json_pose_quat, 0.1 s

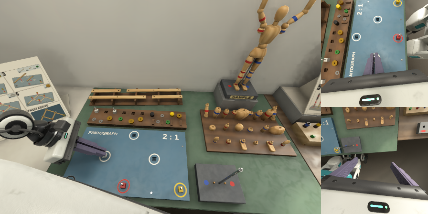R 280 -342 300, 0 0 -100, 0 -100 0, 128. L 273 291 66, 21 -46 -86, -91 -40 0, 5. Base. Head 16 50. Camera 144 21 565, 62 18 -76, 28 -96 0
{"right": {"position": [0.280, -0.342, 0.300], "rotation": [0.000, -1.000, 0.000, 0.000], "gripper": 0.128}, "left": {"position": [0.273, 0.291, 0.066], "rotation": [0.142, 0.809, -0.527, 0.220], "gripper": 0.005}, "base": [0.000, 0.000, 0.000], "head": [0.281, 0.868]}

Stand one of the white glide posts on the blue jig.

{"left": {"position": [0.273, 0.291, 0.058], "rotation": [0.141, 0.809, -0.526, 0.219], "gripper": 0.001}}
